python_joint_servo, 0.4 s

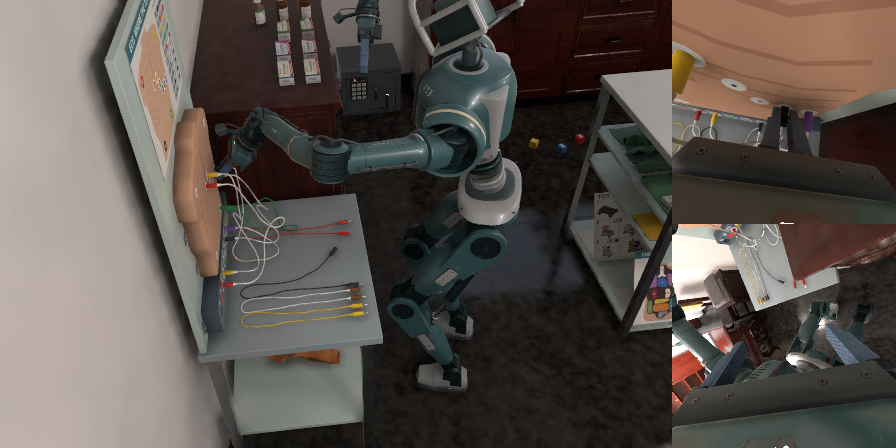R joints -25 131 52 120 -23 60 -143, 324 -88 1177, -5 60 -80, 17 -79 -59, 110. L joints 105 41 -110 87 60 -65 -103, 651 270 1015, 64 22 -74, 34 -94 1, 11. Torso joints 381. Base. Camera -22 1460 2028, 21 -71 -68, -97 -24 -4
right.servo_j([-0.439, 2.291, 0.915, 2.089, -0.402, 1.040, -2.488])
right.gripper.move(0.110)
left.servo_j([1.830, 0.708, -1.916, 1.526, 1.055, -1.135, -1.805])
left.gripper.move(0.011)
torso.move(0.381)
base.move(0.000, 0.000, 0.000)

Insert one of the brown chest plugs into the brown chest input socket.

left.servo_j([1.833, 0.710, -1.916, 1.534, 1.050, -1.140, -1.800])
left.gripper.move(0.026)
